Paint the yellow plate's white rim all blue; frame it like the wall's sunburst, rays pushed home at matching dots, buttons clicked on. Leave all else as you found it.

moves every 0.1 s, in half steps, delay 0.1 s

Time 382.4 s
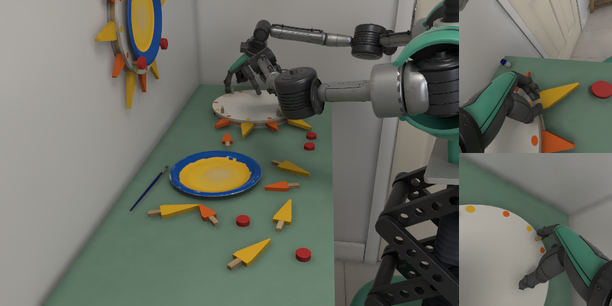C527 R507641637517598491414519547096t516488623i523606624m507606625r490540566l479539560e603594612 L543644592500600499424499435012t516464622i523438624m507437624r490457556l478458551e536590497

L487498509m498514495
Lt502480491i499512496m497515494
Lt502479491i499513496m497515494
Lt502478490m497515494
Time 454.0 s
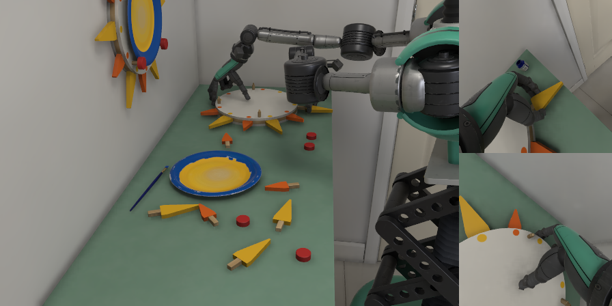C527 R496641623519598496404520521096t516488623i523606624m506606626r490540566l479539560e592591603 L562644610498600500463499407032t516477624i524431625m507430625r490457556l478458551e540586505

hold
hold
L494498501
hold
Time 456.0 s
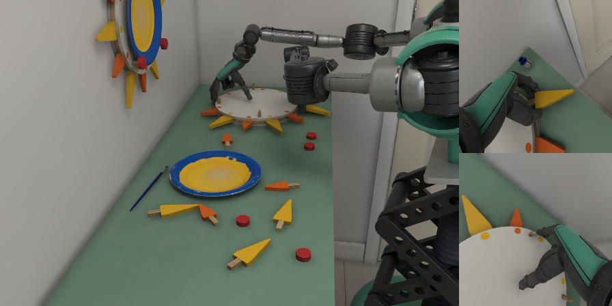C527 R498641622519598496404519522096t516488623i524609623m507609625r490540566l479539560e595592606 L558644611498600500463499407026t511473623i526429626m507437623r490457556l478458551e541586506

Lt507472490
Ri500492503m499494501
Ri500491503m499493501
Ri500491503
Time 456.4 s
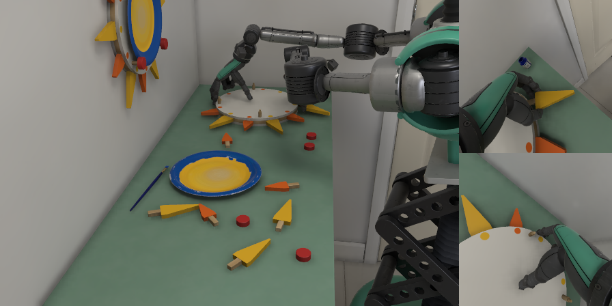C527 R498641623519598496404519521096t516488623i524608623m507608625r490540566l479539560e595592606 L558644611498600500463499407026t512474624i526429626m507437623r490457556l478458551e541586506

Ri499491503 L487500502t508471490i495522493
Ri499491503 L479500503
Rm499493501 L473498504
Ri500490503 L470498503
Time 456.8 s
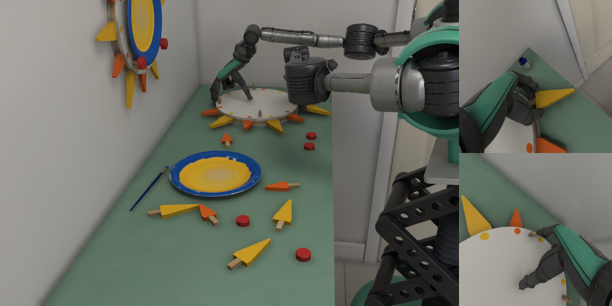C527 R498641623519598496404519521096t516488623i524608624m506607625r490540566l479539560e595592606 L558644611499600500463500407026t515474624i526429626m507437623r490457556l478458551e541587506

Ri500491503m500494501 L479498503t501481493i498512497m499508498
L481500503t500490496
L481500503t500490496i499508498m499507499
Ri499491503 Lt501489495i499511497m499508498
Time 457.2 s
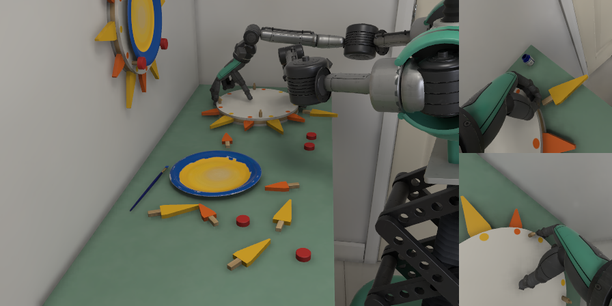C527 R498641622519598496404519522096t516488623i524607624m506607625r490540566l479539560e595592606 L555644612499600500463500407000t517452618i523444623m506445621r490457556l478458551e542587507

Ri499490503 Lt501488494m499509497
Lt501487494i498512496m499509497
R500500500500500500500 L500500500500500500500t501486494i497512496m499510497
Ri499489503 Li497512495m499509496
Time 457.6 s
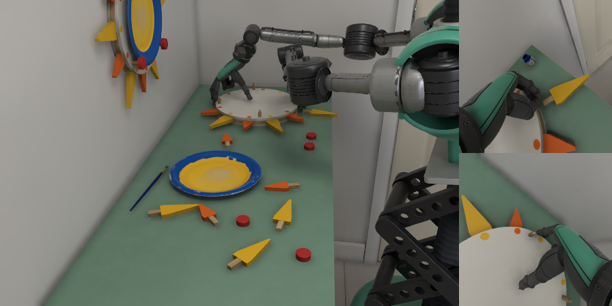C527 R498641622519598496404519521096t516488623i524608624m506608625r490540566l479539560e595592606 L554643612499600500463500407000t517452619i523445624m506447622r490457556l478458551e542587507

Ri499489503 Lt501486493m499509496
Lt501485492i499513495m499509496
hold
Ri500493502 Lt501492495i499509497m500505498r500499498l500500499
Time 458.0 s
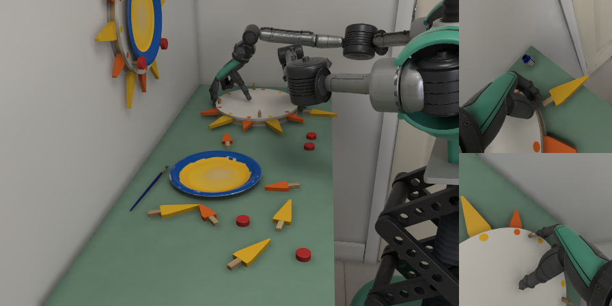C527 R497641622518598496404519521096t516488623i524604625m506605626r490540566l479539560e595592605 L555643612499600500462500407000t516452619i523445624m505450622r490457556l478458551e542587507

Lt500501499i499504499m501501500l500499498
Rm500496500 Lt499509503i499500501m502497502r500499498
Ri499493502m500497500 Lt498511503i500498501m501495502r500500501l501500500
Lt498509503m501496502r500501503l501502503
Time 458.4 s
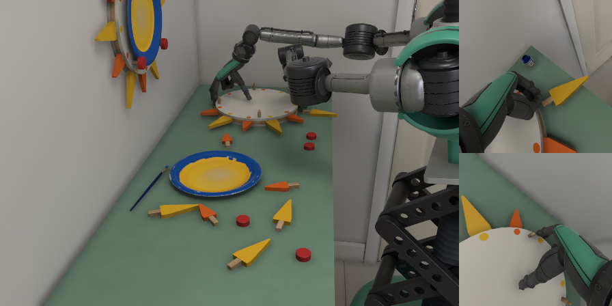C527 R497641622518598496404519521096t516488623i524604625m506605626r490540566l479539560e595592605 L555643612499600500462500407000t516453619i524446625m505451623r490456554l478457549e542587507

Ri499494502 Li500499500r500502504l501502504
R504498500 Lt500494498i499504498m500503499r500502504l501502504
Ri500494501m500498501 Lt502481493i498510496m499508496
Lt503475488i497513494m499512493r500499500l501500500
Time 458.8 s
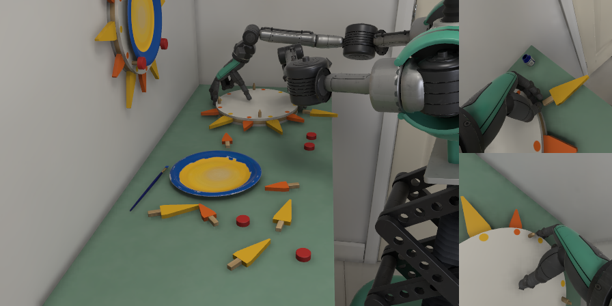C527 R497641622518598496404519521096t516488623i523605625m506605625r490540566l479539560e595592605 L555643612499600500462500407000t515461622i524445625m506447624r490458558l478459553e542587507

L497500499t503481491i498510496m499511494r500499498l500499498
Lt502492496i499505498m499506497
Ri499493502 Lt500501500i499501500m498502499r500499498l500499498
Ri499492502m501498500 Lt499509503i500497501m499498501r500499498l500499498
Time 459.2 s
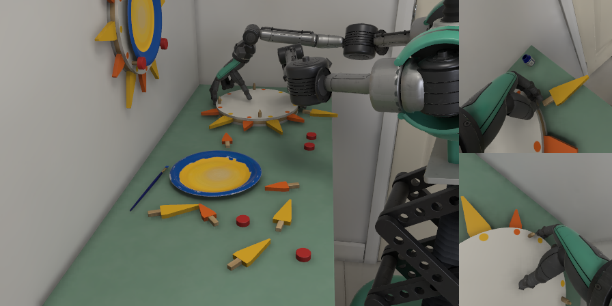C527 R498641622518598496404519521096t516488623i524604624m506606626r490540566l479539560e595592605 L555643612499600500462500407000t515453619i524449624m506448624r490457557l478459552e542587507

Ri499490503 Li500497501m500498501l500500499
Ri499489503 Lr500501501l500501501
Ri499488503 Lt501494498i499503499m500503499r500502503l501501503
Ri499488503m500499500 Lt503481492i498509496m499509495
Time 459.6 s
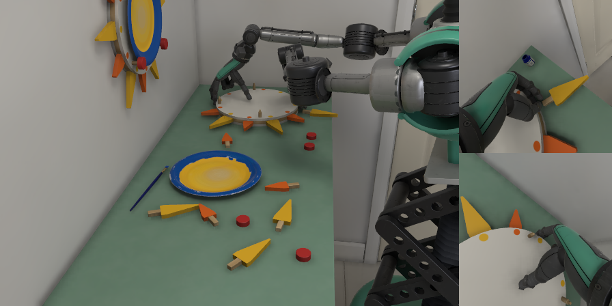C527 R497641622518598496404519521096t516488623i524604625m507605626r490540566l479539560e595592605 L555643612499600500462500407000t514461622i524446625m506446624r490457556l478458551e542587507

Lt504475488i497513494m499512493r500500501l501500501
Lt503481491i498510495m499511494r499499498l500499498
Lt502492497i498505498m500506497
Lt501502501i499501500m501502499r500499497
